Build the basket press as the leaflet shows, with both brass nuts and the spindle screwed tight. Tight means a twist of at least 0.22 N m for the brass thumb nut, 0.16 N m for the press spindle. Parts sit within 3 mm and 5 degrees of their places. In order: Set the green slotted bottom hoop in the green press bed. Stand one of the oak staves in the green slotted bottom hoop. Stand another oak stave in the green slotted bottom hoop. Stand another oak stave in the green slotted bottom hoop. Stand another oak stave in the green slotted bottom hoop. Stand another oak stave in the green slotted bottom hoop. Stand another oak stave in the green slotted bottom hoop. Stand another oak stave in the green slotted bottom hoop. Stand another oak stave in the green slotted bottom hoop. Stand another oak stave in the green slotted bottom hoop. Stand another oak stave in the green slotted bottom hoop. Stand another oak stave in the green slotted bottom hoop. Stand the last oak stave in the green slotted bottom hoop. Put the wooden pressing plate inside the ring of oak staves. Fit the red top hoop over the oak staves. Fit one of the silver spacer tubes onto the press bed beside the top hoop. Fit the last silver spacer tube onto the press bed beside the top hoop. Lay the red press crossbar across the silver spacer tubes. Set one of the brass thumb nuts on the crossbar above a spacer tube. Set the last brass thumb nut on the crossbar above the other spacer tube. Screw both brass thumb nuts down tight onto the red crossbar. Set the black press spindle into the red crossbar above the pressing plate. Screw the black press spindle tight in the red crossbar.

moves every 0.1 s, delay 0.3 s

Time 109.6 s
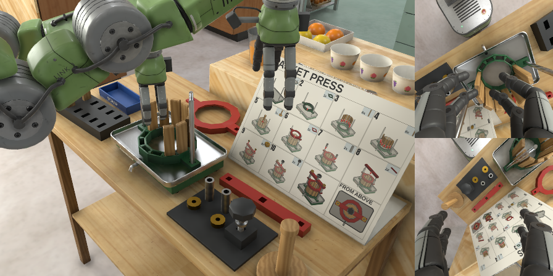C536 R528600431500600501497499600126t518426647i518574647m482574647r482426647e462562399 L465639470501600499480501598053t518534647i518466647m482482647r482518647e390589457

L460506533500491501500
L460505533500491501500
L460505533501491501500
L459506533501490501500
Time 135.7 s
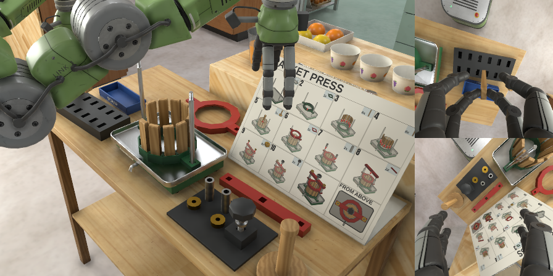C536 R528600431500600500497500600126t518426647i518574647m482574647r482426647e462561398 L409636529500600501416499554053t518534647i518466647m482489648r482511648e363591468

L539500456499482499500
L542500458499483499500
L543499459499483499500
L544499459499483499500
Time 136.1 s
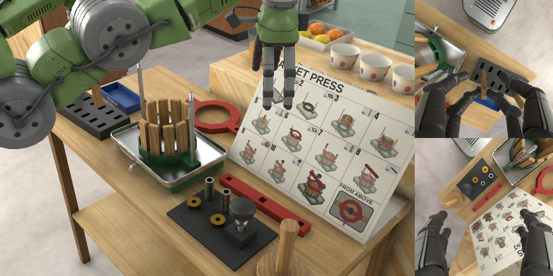C536 R528600431500600501497499600126t518426647i518574647m482574647r482426647e462561398 L423636507499600501405499530053t518534647i518466647m482489648r482511648e363589461

L544499461500483499500
L541500464500484499500
L535503468500486499500
L523509479499491498500
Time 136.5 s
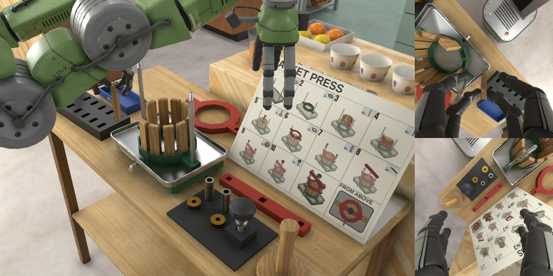C536 R528600431500600501497499600126t518426647i518574647m482574647r482426647e462561398 L441636490499600501400499505053t518534647i518466647m482489648r482511648e371586459

L511513489499495498500
L503510496
hold
hold
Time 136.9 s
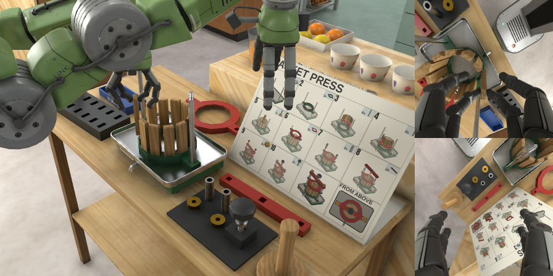C536 R528600431500600501497499600126t518426647i518574647m482574647r482426647e462561398 L455638477499600501401499486053t518534647i518466647m482489648r482511648e381584458

Le505520502
hold
hold
hold
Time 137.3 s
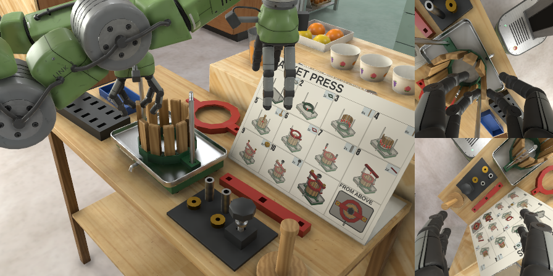C536 R528600431500600501497499600126t518426647i518574647m482574647r482426647e462561398 L456640476500600500401500484053t518534647i518466647m482489648r482511648e382585457

hold
L498499501
hold
L498499500
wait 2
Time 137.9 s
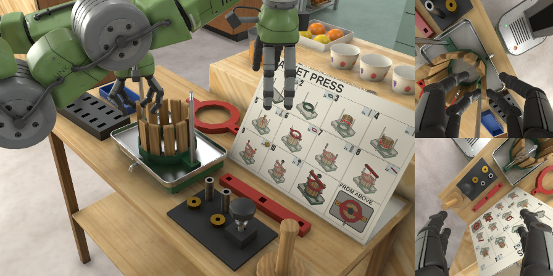C536 R528600431500600501497499600126t518426647i518574647m482574647r482426647e462561398 L456640476500600500401500484053t518534647i518466647m482489648r482511648e382585457

L499504500
L499509500
Re501499501 L498512500e500510501
L498514500
L498514500
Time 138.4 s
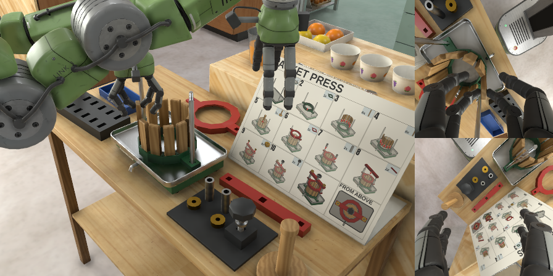C536 R528600431500600501497499600126t518426647i518574647m482574647r482426647e462561398 L456641476500600500401500484053t518534647i518466647m482489648r482511648e382585457

L499512500
L498507500
hold
hold
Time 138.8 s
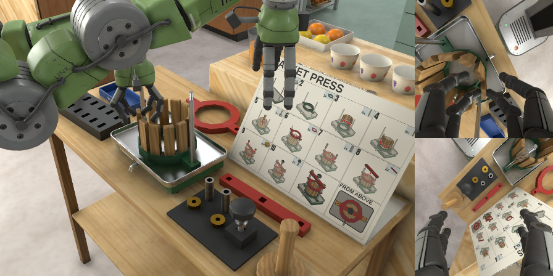C536 R528600431500600501497499600126t518426647i518574647m482574647r482426647e462561398 L456647476500600500401500484053t518534647i518466647m482489648r482511648e381589457

L499500500m500492500r500509500
Lm500490500r500510500
Lm500490499r500509499
Lm500495500r500505500
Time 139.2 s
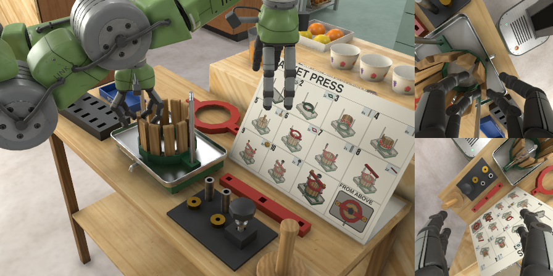C536 R528600431500600501497499600126t518426647i518574647m482574647r482426647e462561398 L456649476500600500401500484053t518534647i518466647m482489648r482511648e381590457

Lm500500499r500499500
Lm500502500r500498500
Lm500503500
Lm500502500
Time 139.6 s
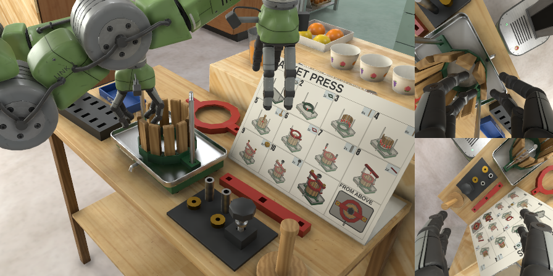C536 R528600431500600501497499600126t518426647i518574647m482574647r482426647e462561398 L456649476500600500401500484053t518534647i518466647m482480647r482520647e381590457

Lr500499499
hold
hold
L498489500
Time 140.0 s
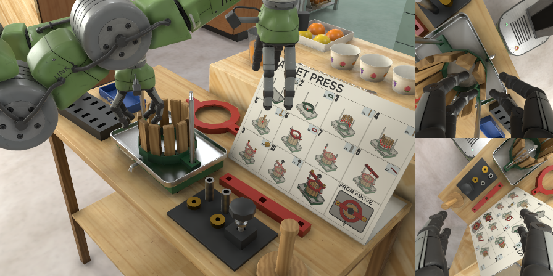C536 R528600431500600501497499600126t518426647i518574647m482574647r482426647e462561398 L456649476500600500401500484053t518534647i518466647m482482647r482519647e381590457

L496478502
L488474508500503500500
L479478515499507500500
L468488523499510500500
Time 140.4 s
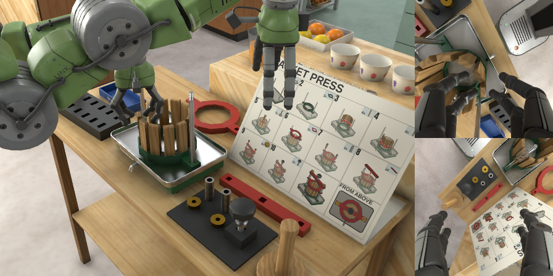C536 R528600431500600501497499600126t518426647i518574647m482574647r482426647e462561398 L456646476500600500401500484053t518534647i518466647m482482647r482518646e381589457

L459499530500513500500
L456505533500514501500
L456506534500514501500
L458506537500514501500
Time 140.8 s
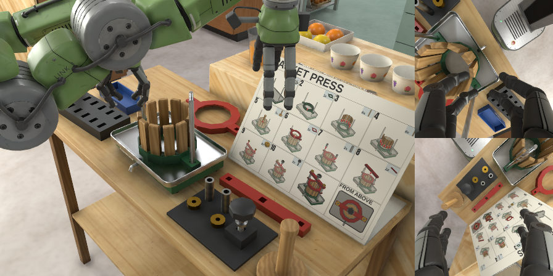C536 R528600431500600501497499600126t518426647i518574647m482574647r482426647e462561398 L446639484501600500400501496053t518534647i518466647m482482647r482518646e375587458

L460507538501515501500
L462507540501515501500
L464507542501514501500
L467506544500514500500
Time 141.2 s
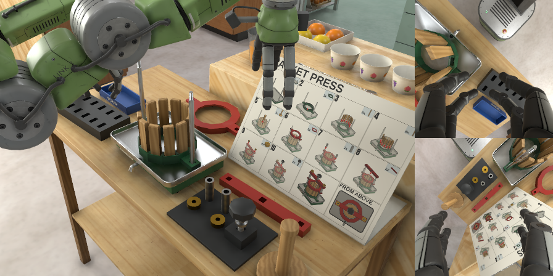C536 R528600431500600501497499600126t518426647i518574647m482574647r482426647e462561398 L429641499501600499401501517053t518534647i518466647m482482647r482518646e364590459

L468506545500515500500
L469506546501515501500
L470506547502514501500
L471506547501514501500
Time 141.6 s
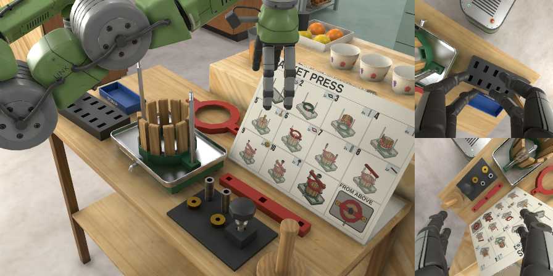C536 R528600431500600501497499600126t518426647i518574647m482574647r482426647e462561398 L414644518501600499407501537053t518534647i518466647m482482647r482518646e362593462

L471506546501514500500
L472505545501514500500
L475506541502512500500
L483510528502508500500
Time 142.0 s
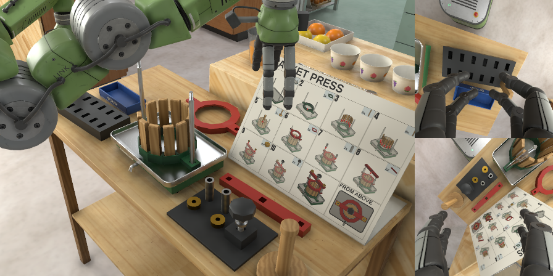C536 R528600431500600501497499600126t518426647i518574647m482574647r482426647e462561398 L402647538500600499417501556053t518534647i518466647m482482647r482518646e363596472

L490516514501505500500
L496518505
L499517501
L500510499
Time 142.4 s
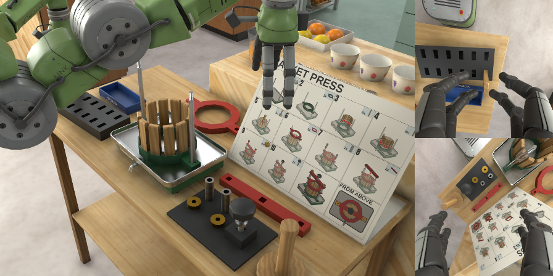C536 R528600431500600501497499600126t518426647i518574647m482574647r482426647e462561398 L394651553500600499427501568053t518534647i518466647m482482647r482518646e363597482

hold
L499500499501500500500
hold
Lm500508500r500491500
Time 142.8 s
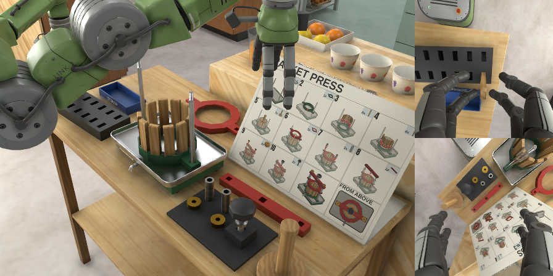C536 R528600431500600501497499600126t518426647i518574647m482574647r482426647e462561398 L393657554500600499428500569053t518534647i518466647m482482647r482518646e363600483

Lm500510500r500490500
hold
Lm500507499r500494500
Lm500511497r500490498
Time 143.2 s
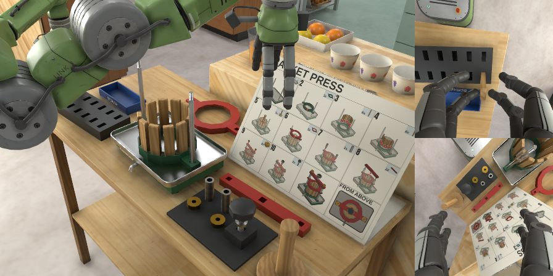C536 R528600431500600501497499600126t518426647i518574647m482574647r482426647e462561398 L393657554500600500428500569053t518534647i518466647m482486647r482514647e363600483

Lm500514495r500487496
Lm500517493r500484494
Lm500518492r500482492
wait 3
L500489499e501491501
L501476498
L501462499
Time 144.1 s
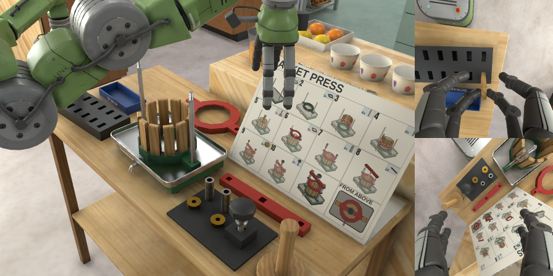C536 R528600431500600501497499600126t518426647i518574647m482574647r482426647e462561398 L393657554500600500428500569053t518534647i518466647m482489648r482511648e363600483

L500456498
L502460495
L506471490499499500500
L515481478499496500500
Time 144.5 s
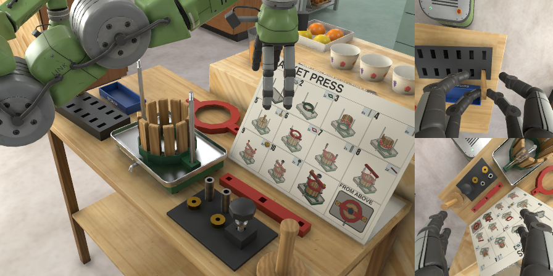C536 R528600431500600500497500600126t518426647i518574647m482574647r482426647e461561398 L394648554500600500428500569053t518534647i518466647m482489648r482511648e363595483

L523487466500494501500
L528489459500494500500e504497478
L529489457499494500500e504502481
Re501500501 L530490456499494500500e505505483
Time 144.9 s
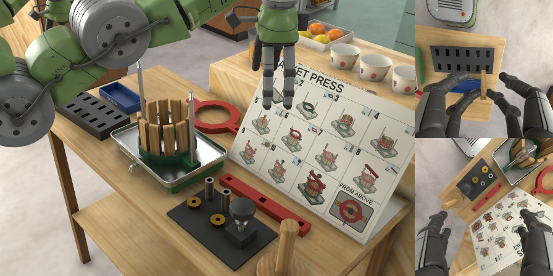C536 R528600431500600500497500600126t518426647i518574647m482574647r482426647e461561398 L397635549500600500426500567053t518534647i518466647m482489648r482511648e364589481

L530490456499493500500e505501484
L531490457499493500500e505498486
L531490457499494500500e506498488
L530490456499494499500e506497489
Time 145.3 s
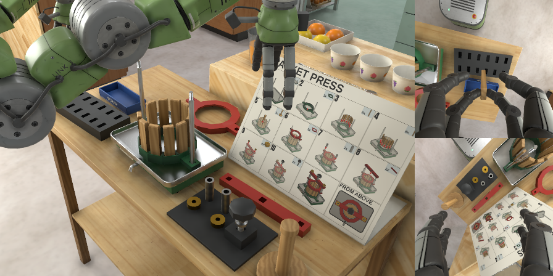C536 R528600431500600501497499600126t518426647i518574647m482574647r482426647e461561398 L409630531499600501420499560053t518534647i518466647m482489648r482511648e365589471

L530489456499493499500e508495490
L531489457499493500500e511493492
L532490458499493500500e513492494
L536490462499494499500
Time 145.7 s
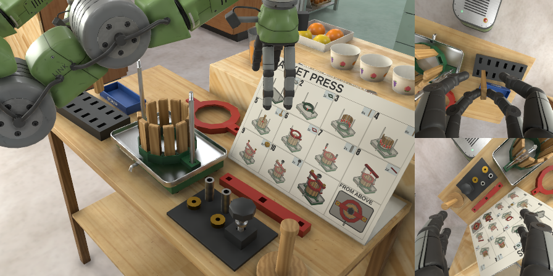C536 R528600431500600500497500600126t518426647i518574647m482574647r482426647e461560398 L422626512499600501415499552053t518534647i518466647m482489648r482511648e367589464

L540490467499494499500
L542491474499494499500
L540495480500495499500
L530507487500496499500
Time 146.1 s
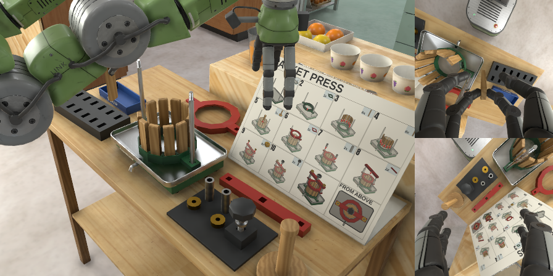C536 R528600431500600501497499600126t518426647i518574647m482574647r482426647e461560398 L437622494499600501410499543053t518534647i518466647m482489648r482511648e372585461

L518520492
L507534497
L500542499
L497538501
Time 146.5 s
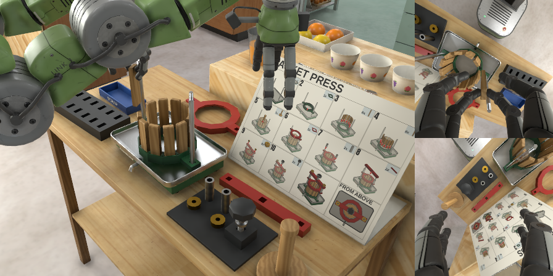C536 R528600431500600501497499600126t518426647i518574647m482574647r482426647e461560398 L453621485499600501407498536053t518534647i518466647m482489648r482511648e383581461

L498526501
L499513501
L499505500
L498500500
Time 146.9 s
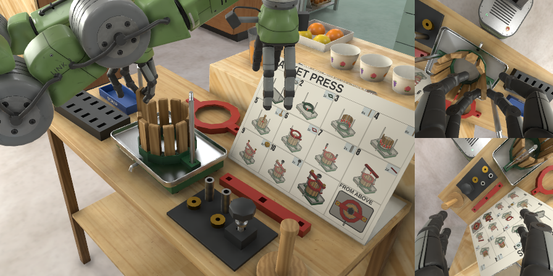C536 R528600431500600501497499600126t518426647i518574647m482574647r482426647e461560398 L455637484499600500407499536053t518534647i518466647m482489648r482511648e384591461

hold
hold
hold
L499505500
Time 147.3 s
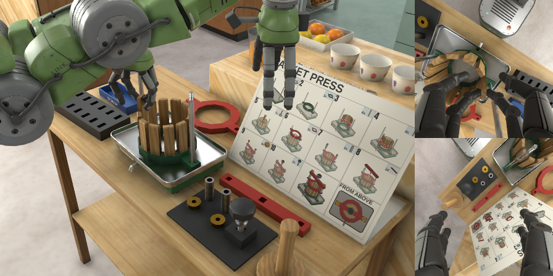C536 R528600431500600501497499600126t518426647i518574647m482574647r482426647e461560398 L455640484499600501407499536053t518534647i518466647m482489648r482511648e383593461

L499510501
L499512500
L499512500501500500500
L499514500
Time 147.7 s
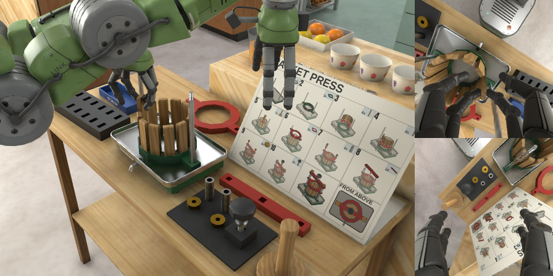C536 R528600431500600501497499600126t518426647i518574647m482574647r482426647e461560398 L455641484500600501407499536053t518534647i518466647m482489648r482511648e383593460

L499512500
L498508500
hold
hold
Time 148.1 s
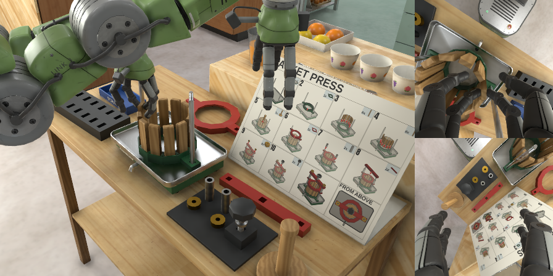C536 R528600431500600501497499600126t518426647i518574647m482574647r482426647e461560398 L455647485499600501407499536053t518534647i518466647m482489648r482511648e383596460

Lm500494500r500506500
Lm500490500r500510500
hold
Lm500493500r500507500
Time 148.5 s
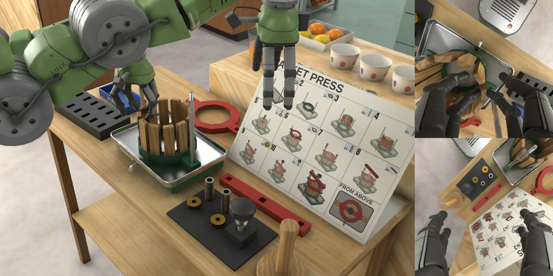C536 R528600431500600501497499600126t518426647i518574647m482574647r482426647e461560398 L455649485499600501407499536053t518534647i518466647m482489648r482511648e382597460

Lm500500499r500500499
Lm500502499r500498499
Lm500503499
hold
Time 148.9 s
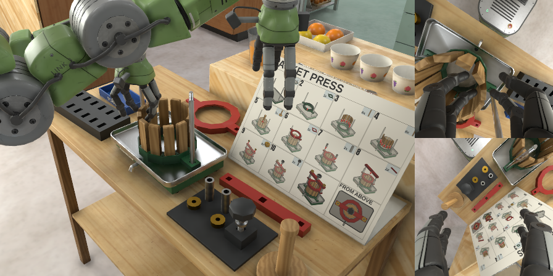C536 R528600431500600501497499600126t518426647i518574647m482574647r482426647e461560398 L455649485499600501407499536053t518534647i518466647m482479648r482520648e382597460

hold
R500506493500502500500t500505500i500495500m500495500r500505500e503511498 L499487500
R501514484500505500500t500511500i500489500m500489500r500511500e501518494 L497473501500499500500e503495501
R503524474500508500500t500511500i500489500m500489500r500511500e499522489 L491460504500498500500
R504529468500510500500t500509499i500489499m500489499r500511499 L483453510500496500500
R504533464500511500500t500506500i500489500m500489500r500511500 L471459517499493500500
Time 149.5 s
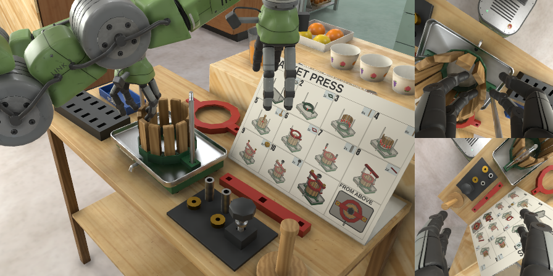C536 R528601430500600501499499600126t518428647i518572647m482572647r482428647e462562398 L455647485499600501407499536053t518534647i518466647m482482647r482519647e382596460

R504535463499511499500t500505500i500489500m500489500r500511500 L460472524499490501500
R504533465499511499500t500506500i500488500m500488500r500512500 L455486529499489501500e476494503
R505533465500511500500t500507500i500489500m500489500r500511500e499515493 L452496532499488501500e477506503
R505534464500512500500t500508500i500489500m500488500r500511500 L451502532500488501500
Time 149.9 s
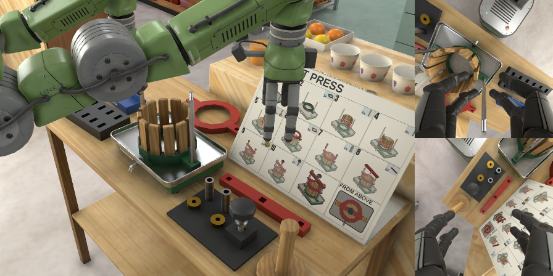C536 R530614417499600501512499599100t518441647i518557647m482557647r482443647e460572392 L448630489500600501405500530053t518534647i518466647m482482647r482519647e379589461

R505533465500512499500t500508500i500488500m500488500r500512500 L452503531500488501500
R505534464499511499500t500509500i500488500m500488500r500512500 L451504531500488501500
R505531466499510499500t500509500i500488500m500488500r500512500 L450504531500488501500
R503524475500507499500t500509500i500495500m500495500r500505500 L450504531500488501500
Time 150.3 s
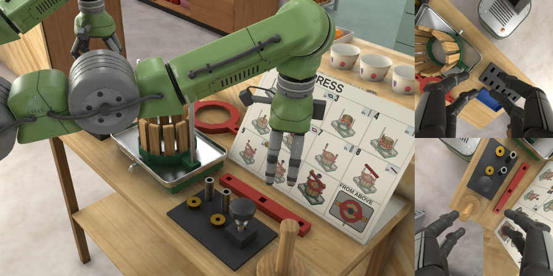C536 R533628402499600501529500596078t518449647i518543647m482543647r482457647e459581385 L429627502500600500401500514053t518534647i518466647m482482647r482519647e368590462

R501517485500505499500t500511500i500495500m500495500r500505500 L451504531500488501500
R500509493t500512500 L451504532500488501500
Rt500504499i500491498m500491498r500509498e502506500 L450505532500488501500e492508507
Rt500513496i500477493m500477493r500523493e500501501 L451504531501488500500e494509510
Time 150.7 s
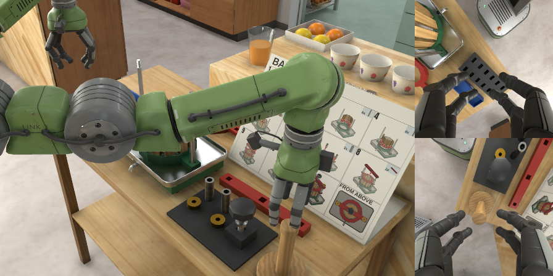C536 R535642388500600500542500591054t518461647i518530647m482530647r482470647e459589380 L409628515500600500400500496053t518534647i518466647m482482647r482519647e360591462

Rt500502500i500497500m500498500r500503500 L453503529501488500500
Rt500501501i500507502m500508502r500493502 L462503523500490501500
Rt500497502 L473502516500493501500
L485501508
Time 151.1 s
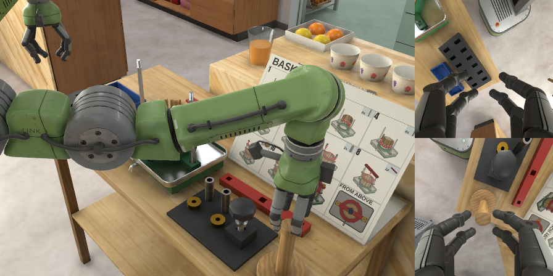C536 R535644386500600500544500590031t518472645i518520645m482519645r482480645e458591379 L389630529500600499402500479053t518534647i518466647m482482647r482519647e356593464

hold
hold
Ri500501500r500499500
hold
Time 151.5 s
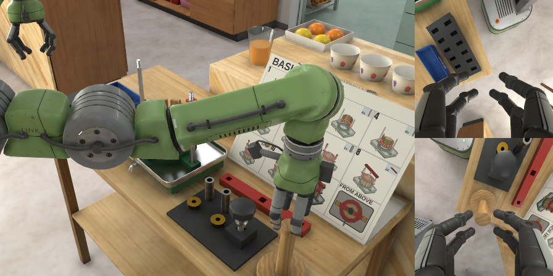C536 R535644387501600500544500590037t518473647i518526646m482526646r482474646e458590379 L377631537500600499405500468053t518534647i518466647m482482647r482519647e355593468

hold
hold
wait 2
R498504498
R498510498500500501500
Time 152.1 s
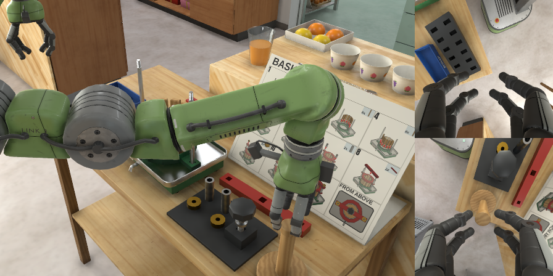C536 R535644386501600500544500590038t518473647i518527647m482527647r482473647e458590379 L377631537500600499405500468053t518534647i518466647m482482647r482519647e355593468

R499514498
R500514499
R499513499
R498511500
R498506500
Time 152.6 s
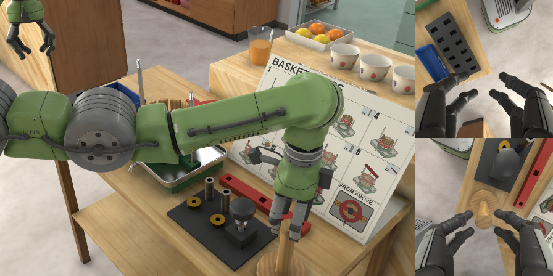C536 R535648386499600500544500590038t518473647i518527647m482527647r482473647e459592379 L377631537500600499405500468053t518534647i518466647m482482647r482519647e355593468

R499502500
hold
R499499499
Rt500503500i500497500m500497500r500503500
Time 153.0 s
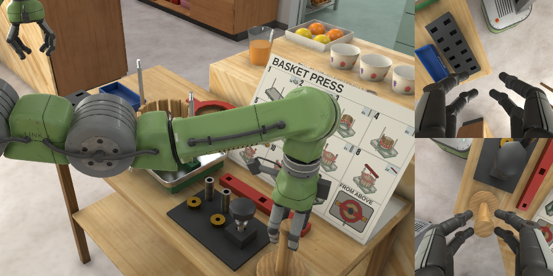C536 R535653386499600500544500590038t518473647i518527647m482527647r482473647e458594379 L377631537500600499405500468053t518534647i518466647m482482647r482519647e355593468

Rt500509500i500492500m500492500r500508500
Rt500512500i500488500m500488500r500512500
Rt500511500i500488500m500488500r500512500
Rt500508497i500487496m500487496r500513496
Rt500502500i500499500m500498500r500502500
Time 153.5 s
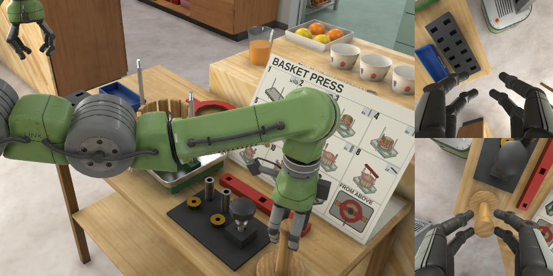C536 R535653386500600500544500590031t518477647i518524647m482524647r482476647e458594379 L377631537500600499405500468053t518534647i518466647m482482647r482519647e355593468

Rt500503499i500495499m500495499r500505499
Rt500510497i500487495m500487495r500513495
Rt500514494i500480491m500480491r500520491
Rt500507497i500490495m500490495r500510495
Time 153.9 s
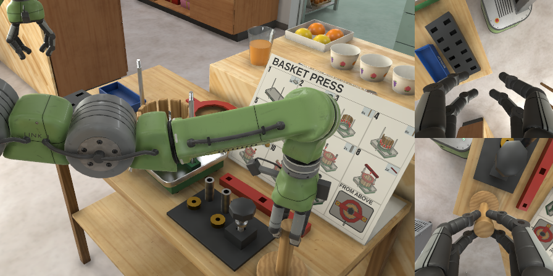C536 R535653386499600500544500590008t518488645i518511645m482512645r482489645e458594379 L377631537500600499405500468053t518534647i518466647m482482647r482519647e355593468

Rt500504499i500494498m500494498r500506498
R499496500t499501500i500498500m500498500r500502500
R499487500t499500500i500500501m500499500r500500501
R499475500t499500500m500500501
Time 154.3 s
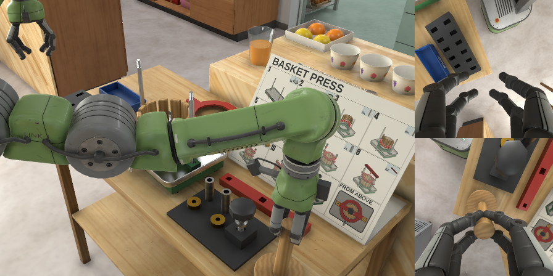C536 R535653386499600500544500590000t519493644i518506644m482507644r482494644e458594379 L377631537500600499405500468053t518534647i518466647m482482647r482519647e355593468

R499460500i500501500r500499500
R499450501t500499500m500501500
R498447506499499500500i500502501m500501500r500498501
R496451514499497500500t500499501i500502501m500502500
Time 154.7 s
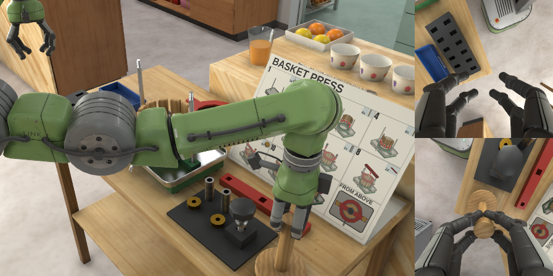C536 R535648386500600500544500590000t519491645i518507645m482508645r482493645e458592379 L377631537500600499405500468053t518534647i518466647m482482647r482519647e355593468

R493462528500493501500
R491473541500490501500i500501500r500499500
R489483548500488501500
R489488551500487500500i500501500
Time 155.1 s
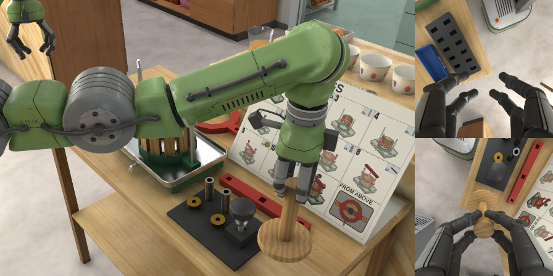C536 R534627389501600499542500591004t519490646i518509646m482510646r482490646e459582380 L377631537500600499405500468053t518534647i518466647m482482647r482519647e355593468

R488491552500487500500t499500500
R488491552501487500500
R488491551501487501500
R488491552501487500500
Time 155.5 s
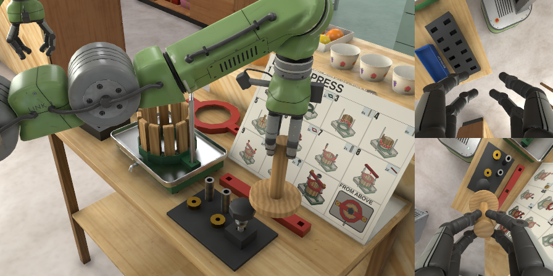C536 R531619408500600499527501596005t519489647i518511646m482511646r482489646e459577388 L377631537500600499405499468053t518534647i518466647m482482647r482519647e355593468

R488491552501487500500
R488491551501487500500
R488490551501487500500e504486527
R488491551501487500500
